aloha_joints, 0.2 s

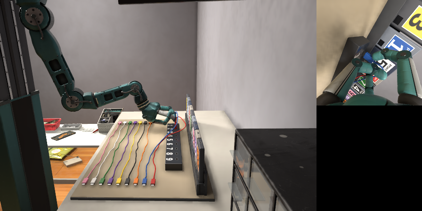R joints -27 10 94 -8 -79 16, 575 193 56, 90 16 -41, 40 8 91, 27, tips 0 30 107, 14 8 136, -16 9 136. Torso joints 731. Base. Camera 759 -858 436, -23 93 -27, 97 24 -3
[-0.472, 0.170, 1.646, -0.137, -1.383, 0.284, 0.18, 0.000, 0.030, 0.107, 0.014, 0.008, 0.136, -0.016, 0.009, 0.136, 0.731, 0.000, 0.000, 0.000]

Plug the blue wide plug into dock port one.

[-0.466, 0.173, 1.633, -0.133, -1.372, 0.279, 0.08, 0.000, 0.030, 0.107, -0.008, -0.004, 0.115, 0.007, -0.004, 0.116, 0.731, 0.000, 0.000, 0.000]
